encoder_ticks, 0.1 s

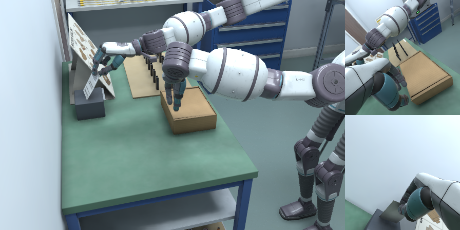R joints 74 22 -65 56 -8 -31 74, 1066 -156 1052, 66 -1 -75, 75 0 66, 0, tips 21 51 151, 25 66 153, 9 56 79. L joints 70 18 -38 58 79 -89 -67, 824 86 1018, 0 -3 -100, 3 100 -3, 22, tips 22 -37 153, 33 -79 155, 9 -79 154. Torso joints 553. Base. Camera 1107 1102 1656, -22 -81 -55, -96 26 0
2892,2301,1311,2688,1952,1697,2890,0,21,51,151,25,66,153,9,56,79,2848,2251,1610,2706,2948,1034,1287,22,22,-37,153,33,-79,155,9,-79,154,553,0,0,2048

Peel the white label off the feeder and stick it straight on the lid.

2906,2353,1279,2792,2038,1627,2851,0,23,61,148,27,55,149,9,56,79,2848,2251,1610,2707,2948,1035,1287,22,22,-37,154,33,-79,155,9,-80,155,553,0,0,2048
